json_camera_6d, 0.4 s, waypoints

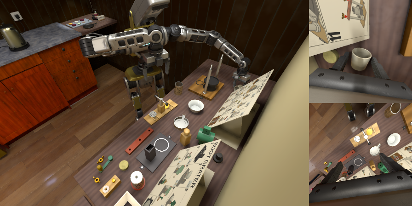R 10 -148 813, 4 69 72, 91 -32 27, 110. L 655 -119 1214, 16 77 62, -51 -47 72, 67. Base. Camera 846, -4 -69 -72
{"right": {"position": [0.010, -0.148, 0.813], "rotation": [-0.419, -0.642, 0.642, 0.907, -0.324, 0.268], "gripper": 0.110}, "left": {"position": [0.655, -0.119, 1.214], "rotation": [-0.844, 0.432, -0.318, -0.512, -0.474, 0.716], "gripper": 0.067}, "base": [0.000, 0.000, 0.000]}

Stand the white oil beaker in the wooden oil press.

{"right": {"position": [0.010, -0.148, 0.813], "rotation": [-0.419, -0.642, 0.642, 0.907, -0.324, 0.268], "gripper": 0.110}, "left": {"position": [0.655, -0.119, 1.214], "rotation": [-0.844, 0.432, -0.318, -0.512, -0.474, 0.716], "gripper": 0.046}, "base": [0.000, 0.000, 0.000]}
